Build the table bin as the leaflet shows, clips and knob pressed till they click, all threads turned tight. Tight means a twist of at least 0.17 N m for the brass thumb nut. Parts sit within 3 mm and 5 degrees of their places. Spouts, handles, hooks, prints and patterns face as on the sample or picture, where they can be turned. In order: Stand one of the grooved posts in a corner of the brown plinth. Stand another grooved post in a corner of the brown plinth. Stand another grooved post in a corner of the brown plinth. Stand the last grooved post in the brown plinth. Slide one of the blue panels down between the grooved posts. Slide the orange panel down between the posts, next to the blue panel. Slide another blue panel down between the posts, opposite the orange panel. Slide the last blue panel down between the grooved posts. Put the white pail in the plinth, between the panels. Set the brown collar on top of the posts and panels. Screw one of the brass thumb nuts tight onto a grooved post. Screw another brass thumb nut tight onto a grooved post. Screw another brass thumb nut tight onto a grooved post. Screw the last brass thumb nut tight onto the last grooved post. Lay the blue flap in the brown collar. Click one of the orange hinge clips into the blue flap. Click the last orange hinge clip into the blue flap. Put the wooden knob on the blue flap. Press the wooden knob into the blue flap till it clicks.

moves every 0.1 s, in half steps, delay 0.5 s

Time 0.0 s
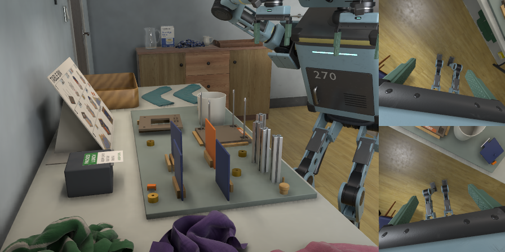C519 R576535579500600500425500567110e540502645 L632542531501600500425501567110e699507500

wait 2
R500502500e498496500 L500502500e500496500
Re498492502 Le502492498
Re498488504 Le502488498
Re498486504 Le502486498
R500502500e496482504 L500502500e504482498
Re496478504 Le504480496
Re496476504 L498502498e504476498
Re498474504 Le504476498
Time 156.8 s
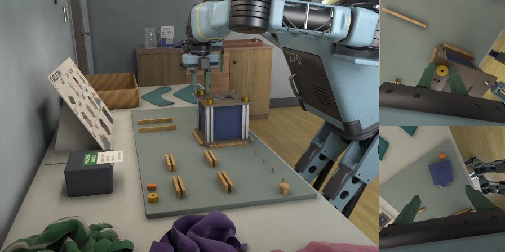C519 R519565617499600500599501490098e554504686 L512572548500600500591500542032e539505477

L500500500500382500500e503480508
L500500500502382500500
L500500500500382500500e503482506
L500500500500382500500
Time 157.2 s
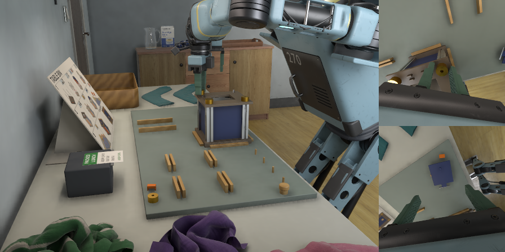C519 R519565617499600500599501490098e554504686 L511572548500600499525501597032e539501478

L500498500500382500500e507472513
L502500500500382500500
L500498500500408502500
L500498500500454502500
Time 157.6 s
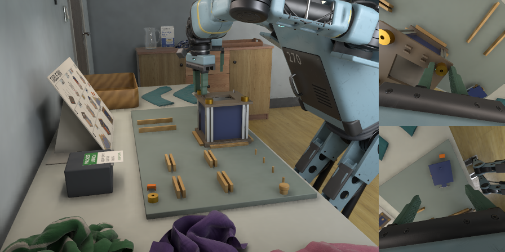C519 R519565617499600500599501490098e554504686 L512573548500600499440501580032e540497479

L500502500500488500483
hold
hold
hold
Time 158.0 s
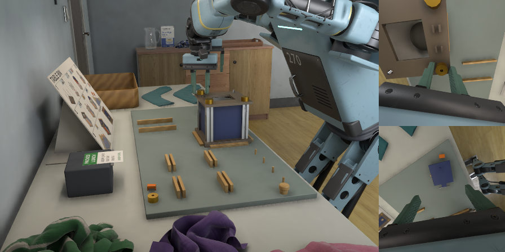C519 R519565617499600500599501490098e554505686 L512572548500600499400500506032e541492482

L498500500500528500491
L498500500500574500500
L498500500500606500500e495520488
L498500500500618500500
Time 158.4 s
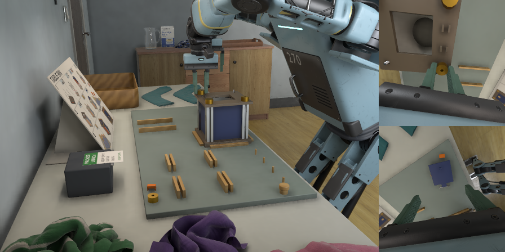C519 R519565616499600500599501490098e554504686 L512572548500600499400500494024e541491482

L498500500500620498500e495520492
L498500500500618500500
L498500500500618500500e497518492
L498500500500620500500
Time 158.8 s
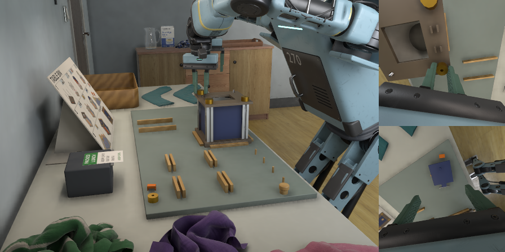C519 R520565617499600500599501490098e554504686 L512572548500600499405500530023e541493481

L498500500498620500500e496518498
L498500500498618500500
L498500500498618500500e498512498
L498502500498620500500
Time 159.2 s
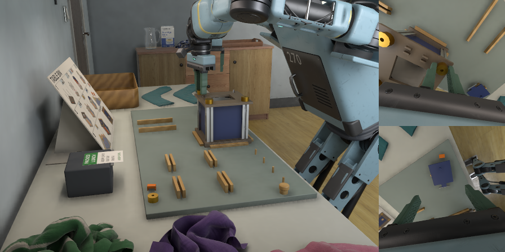C519 R520565617499600500599501490098e554504686 L512572548500600500463500593023e540497479

L498502502498618500500e498514500
L498502502498618500500
L498502502498620500500e498512502
L498502502500618500500
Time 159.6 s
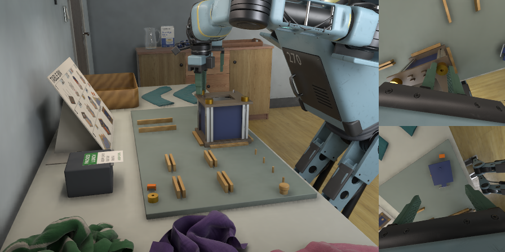C519 R519565616499600500599501490098e554504686 L512572548500600500549500587023e539502478

L500502502500618502500e498508502
L500502502500620502500
L500502502500620500500e500506498
L500502500500618500500
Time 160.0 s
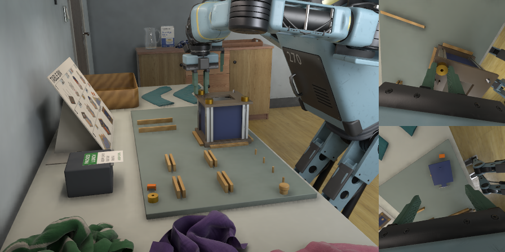C519 R520565616499600500599501490098e554504686 L512572548501600500599499516023e539505477

L500502500500618500500
L500502500500620500500e500508496
L500502500500620500500
L500502500500618500500
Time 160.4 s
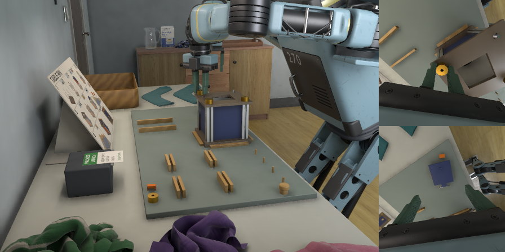C519 R519565616499600500599501490098e554504686 L512572548501600499574499433023e538507477

L500502500500618500500e500504496
L500502500500618500500
L500502500500592500500
L500502500500546500500
